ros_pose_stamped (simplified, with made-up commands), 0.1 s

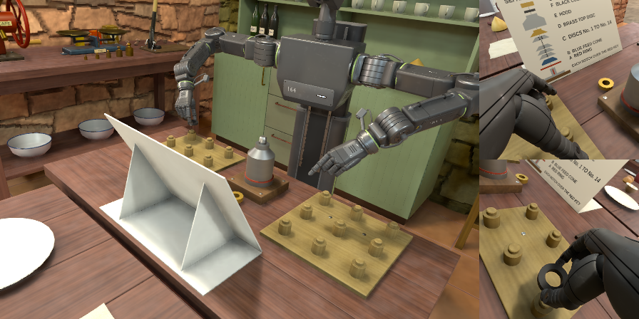R 330 -362 857, -12 28 -95, 94 34 -2, 22, tips 12 16 104, 12 63 106, 5 37 56, -8 35 50, -18 34 45. L 497 214 920, -19 -50 -84, -94 35 0, 59, tips 13 9 104, 12 -88 104, 5 -37 62, -8 -34 55, -18 -33 50. Base. Camera 1342 441 1346, -78 -45 -45, -53 84 8
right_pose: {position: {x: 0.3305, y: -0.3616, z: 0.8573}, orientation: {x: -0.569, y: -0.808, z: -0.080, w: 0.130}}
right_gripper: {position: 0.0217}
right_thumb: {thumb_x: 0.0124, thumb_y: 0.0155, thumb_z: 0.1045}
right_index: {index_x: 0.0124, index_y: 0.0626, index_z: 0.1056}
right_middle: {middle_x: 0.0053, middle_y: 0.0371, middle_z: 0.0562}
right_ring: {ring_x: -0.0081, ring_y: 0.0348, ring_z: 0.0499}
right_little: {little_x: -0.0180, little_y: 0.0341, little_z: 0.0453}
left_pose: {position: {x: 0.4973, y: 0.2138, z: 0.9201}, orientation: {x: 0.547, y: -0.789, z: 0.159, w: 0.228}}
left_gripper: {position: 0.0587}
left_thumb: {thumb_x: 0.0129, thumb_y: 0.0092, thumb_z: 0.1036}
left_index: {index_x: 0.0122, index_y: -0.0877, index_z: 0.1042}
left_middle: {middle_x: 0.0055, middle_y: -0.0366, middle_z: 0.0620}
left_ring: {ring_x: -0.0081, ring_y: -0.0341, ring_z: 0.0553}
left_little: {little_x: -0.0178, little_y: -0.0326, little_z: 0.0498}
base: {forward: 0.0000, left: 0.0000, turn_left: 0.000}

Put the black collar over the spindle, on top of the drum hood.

right_pose: {position: {x: 0.3526, y: -0.2974, z: 0.8823}, orientation: {x: -0.569, y: -0.808, z: -0.085, w: 0.131}}
right_gripper: {position: 0.0068}
right_thumb: {thumb_x: 0.0127, thumb_y: 0.0241, thumb_z: 0.1036}
right_index: {index_x: 0.0134, index_y: 0.0534, index_z: 0.1042}
right_middle: {middle_x: 0.0053, middle_y: 0.0371, middle_z: 0.0552}
right_ring: {ring_x: -0.0081, ring_y: 0.0358, ring_z: 0.0482}
right_little: {little_x: -0.0179, little_y: 0.0340, little_z: 0.0447}
left_pose: {position: {x: 0.4973, y: 0.2136, z: 0.9202}, orientation: {x: 0.547, y: -0.789, z: 0.160, w: 0.229}}
left_gripper: {position: 0.0586}
left_thumb: {thumb_x: 0.0129, thumb_y: 0.0093, thumb_z: 0.1036}
left_index: {index_x: 0.0122, index_y: -0.0877, index_z: 0.1044}
left_middle: {middle_x: 0.0055, middle_y: -0.0367, middle_z: 0.0618}
left_ring: {ring_x: -0.0081, ring_y: -0.0341, ring_z: 0.0555}
left_little: {little_x: -0.0173, little_y: -0.0326, little_z: 0.0493}
